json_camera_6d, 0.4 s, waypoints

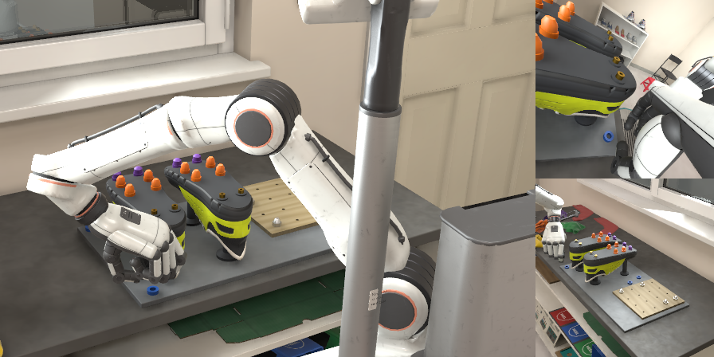R -227 199 1706, 4 86 50, 100 -7 3, 12, tips 25 42 154, 25 91 157, 9 62 105, -14 57 94, -30 55 85. Base. Camera 981, 4 -90 -44
{"arm": {"position": [-0.227, 0.199, 1.706], "rotation": [-0.058, -0.500, 0.864, 0.997, -0.065, 0.029], "gripper": 0.012, "thumb": [0.025, 0.042, 0.154], "index": [0.025, 0.091, 0.157], "middle": [0.009, 0.062, 0.105], "ring": [-0.014, 0.057, 0.094], "little": [-0.030, 0.055, 0.085]}, "base": [0.000, 0.000, 0.000]}

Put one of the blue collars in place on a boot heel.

{"arm": {"position": [-0.223, 0.201, 1.726], "rotation": [0.126, -0.582, 0.803, 0.992, 0.052, -0.118], "gripper": 0.013, "thumb": [0.025, 0.042, 0.154], "index": [0.025, 0.091, 0.157], "middle": [0.009, 0.062, 0.105], "ring": [-0.014, 0.058, 0.093], "little": [-0.030, 0.055, 0.084]}, "base": [0.000, 0.000, 0.000]}
